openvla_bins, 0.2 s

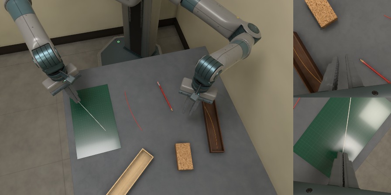R -304 8 902, 10 55 83, -71 62 -33, 1. L 175 59 884, -11 60 80, -94 -33 12, 17. Camera 1700, 4 -43 -90

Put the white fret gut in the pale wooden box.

125 124 126 128 118 102 6 100 121 127 118 134 153 34
